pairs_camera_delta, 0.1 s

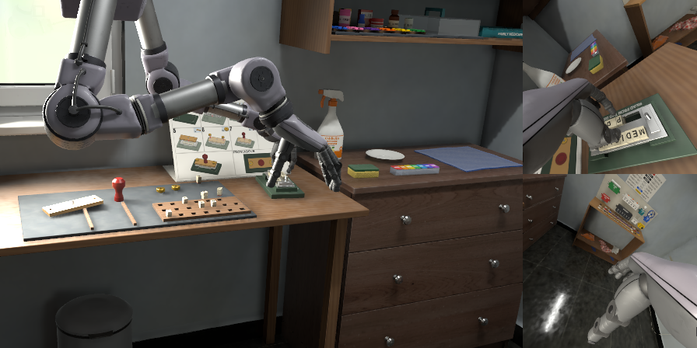R 78 15 1142, -6 96 29, 99 1 16, 96, tips 15 -12 123, 26 105 124, 5 106 125, -16 106 122, -40 102 103. L 70 -17 1943, -6 95 29, -89 8 -45, 14, tips 15 -26 124, 22 -65 126, 5 -44 66, -12 -42 58, -28 -39 54. Base. Camera 1413, 6 -96 -29

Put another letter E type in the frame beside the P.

R: position x=-1 y=+0 z=+0 thumb thumb_x=+0 thumb_y=+0 thumb_z=+0 | L: position x=-24 y=-3 z=-17 rotation rx=-0.8 ry=+13.9 rz=+4.3 grip=-1 thumb thumb_x=+0 thumb_y=-1 thumb_z=+0 index index_x=+0 index_y=-1 index_z=+0 middle middle_x=+0 middle_y=+0 middle_z=+6 ring ring_x=+0 ring_y=+1 ring_z=+5 little little_x=+0 little_y=+1 little_z=+4
